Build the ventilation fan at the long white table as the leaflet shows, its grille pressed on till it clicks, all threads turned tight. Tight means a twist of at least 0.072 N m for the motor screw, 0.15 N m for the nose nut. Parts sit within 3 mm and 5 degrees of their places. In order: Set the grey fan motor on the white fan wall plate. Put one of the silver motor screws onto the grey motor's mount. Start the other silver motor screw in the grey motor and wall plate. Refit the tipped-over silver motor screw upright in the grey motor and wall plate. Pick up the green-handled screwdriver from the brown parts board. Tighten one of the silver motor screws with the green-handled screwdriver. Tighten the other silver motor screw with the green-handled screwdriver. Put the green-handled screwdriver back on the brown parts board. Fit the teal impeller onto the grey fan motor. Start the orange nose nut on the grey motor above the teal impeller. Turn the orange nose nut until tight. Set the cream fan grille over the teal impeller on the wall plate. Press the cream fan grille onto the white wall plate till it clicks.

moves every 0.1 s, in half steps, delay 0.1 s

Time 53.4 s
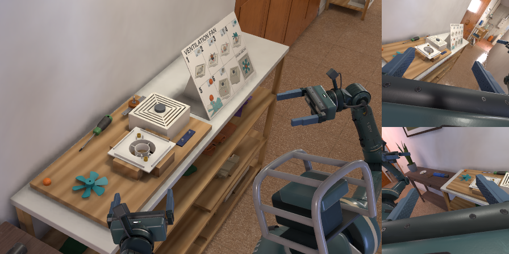C539 R581710527403512479479501598110e668771534 L487713444502513599598482501110e460776381

hold
R500496500 L500496500
R500488500e500488500 L500488500e500488500
R500476500e501474498 L500474500e500476503
R500462500e501462498 L500462500e500462503
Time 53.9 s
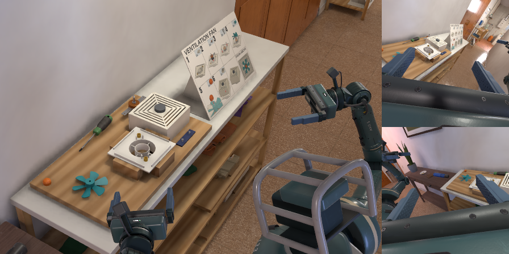C539 R581708527403512479479501598110e667770534 L487711444502513599598482501110e460775381

R500452500e500452500 L500454500e500454500
R500442500e495446503 L500444500e501444493
R500442500e493444505 L500440500e501440490
R500446500e496448502 L500446500e501446493
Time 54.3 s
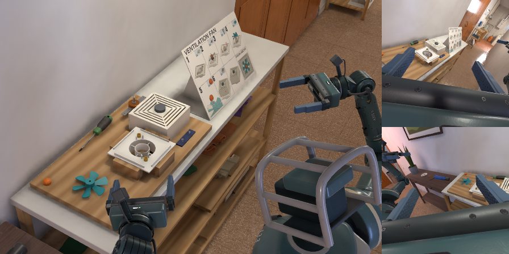C539 R581697527403512479479501598110e667760534 L487701444501513599598482501110e460765381

R500452500e500452500 L500452500e500454500
R500454500e500454500 L500454500e499454502
R500462500e500462500 L500460500e499460502
R500468500e501468498 L500468500e500468500
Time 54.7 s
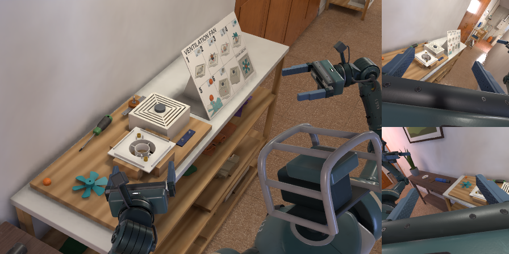C539 R581687527403512479479501598110e667750535 L487690444502513599598482501110e461754380

R500466500e500466500 L500466500e500466500
R500466500e500466500 L500468500e500468500
R500468500e500468500 L500468500e500468500
R500470500e501470498 L500468500e502470501
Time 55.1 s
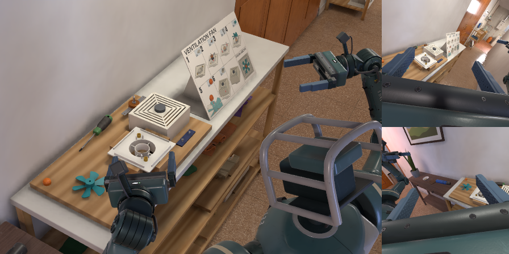C539 R581680527403512479479501598110e667741535 L487683444502513599598482501110e461746380

R500464500e501462498 L500462500e500464503
R500458500e501456498 L500458500e500458503
R500458500e504456498 L500460500e499460507
R500468500e507464495 L500470500e498470511
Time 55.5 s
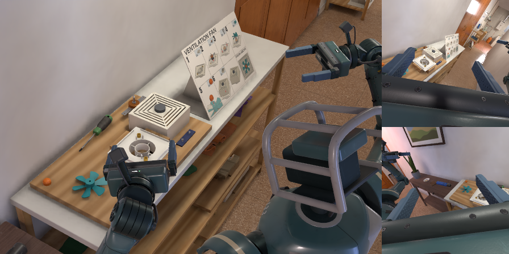C539 R581671527403512479479501598110e667733534 L487674444501513599598482501110e460737380

R500482500e505478497 L500480500e501482508
L500492500
hold
hold
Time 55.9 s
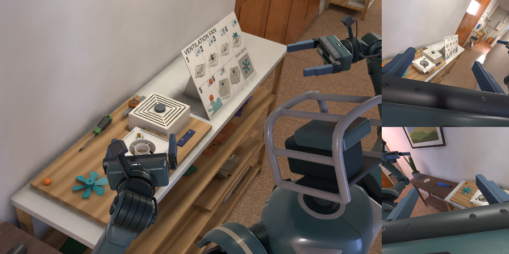C539 R581669527403512479479501598110e668730534 L487672444501513599598482501110e460735382

hold
hold
B501499500
B506496502
B513491505
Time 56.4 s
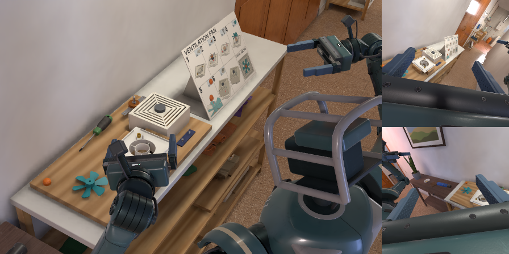C539 R581669527403512479479501598110e668730534 L487672444502513599598482501110e461735382

B521486508
B528481511
B535476514
B542472516
